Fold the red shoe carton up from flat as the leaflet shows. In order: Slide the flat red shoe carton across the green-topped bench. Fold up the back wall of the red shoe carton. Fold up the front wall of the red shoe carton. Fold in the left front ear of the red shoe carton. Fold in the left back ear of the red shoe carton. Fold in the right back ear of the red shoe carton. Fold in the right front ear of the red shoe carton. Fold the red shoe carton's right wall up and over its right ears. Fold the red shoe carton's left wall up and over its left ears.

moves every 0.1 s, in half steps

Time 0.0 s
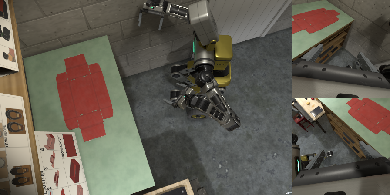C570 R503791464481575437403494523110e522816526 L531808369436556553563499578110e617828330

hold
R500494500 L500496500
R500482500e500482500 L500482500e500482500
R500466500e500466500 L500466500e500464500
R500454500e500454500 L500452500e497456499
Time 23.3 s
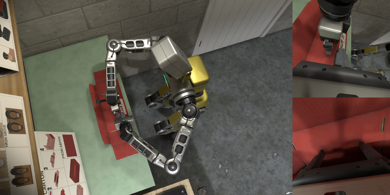C570 R444867365493600498469500595110e450799437 L462850353480564574597500525000e530824271

L564476519
L566488520
L561500518
L554506513
L547510496500498500500
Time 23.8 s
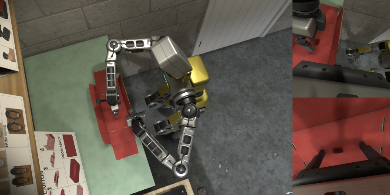C570 R444867365493600498469500595110e450799437 L478849357480564574597500526000e541821268

L543510473500494500500
L536508452500494500500
L527506443499494498500
L515504460
L505502484
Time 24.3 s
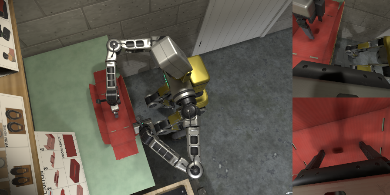C570 R444867365493600498469500595110e450799437 L486850346476564573595500531000e558817265

hold
hold
hold
L500520462
L502538422500502500500
L503534410
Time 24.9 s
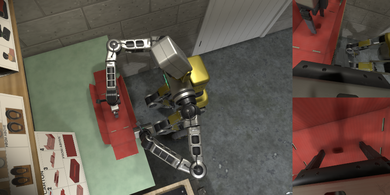C570 R444867365493600498469500595110e450799437 L487854338477565573595500530000e563815265

L496518419
L474496441
L449480468
L435474496
L433476514500500500500
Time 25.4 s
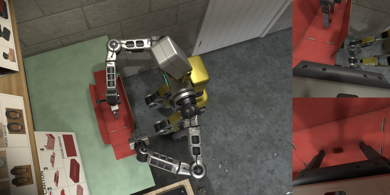C570 R444867365493600498469500595110e450799437 L478853325477565573596500530000e560817265

L439482534e432512504
L449488549
L463498560
L478506554
L496502509
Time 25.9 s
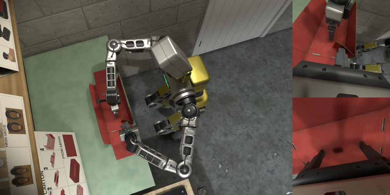C570 R444867365493600498469500595110e450799437 L467850336478565573596500529000e544820267

L511498460
L523500445
L529500451
L518488457
L499472460
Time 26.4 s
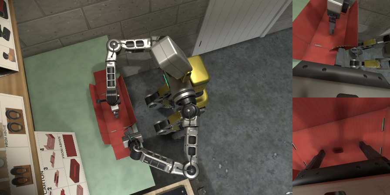C570 R444867365493600498469500595110e450799437 L472849326477564573595500530000e553818265

L466464461500498500500
L437466461500494500500
L416480465500492500500
L407494469500490500500
L406502470500488500500e431504518
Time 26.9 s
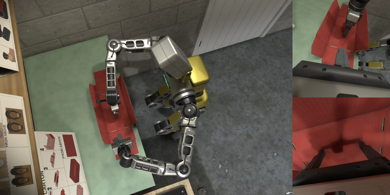C570 R444867365493600498469500595110e450799437 L455842316473564572594500535000e540819267

L406504470500488500500e428496522
L403504469500488500500
L407510472498488501500
L426538480497490499500
L449562488500492500500
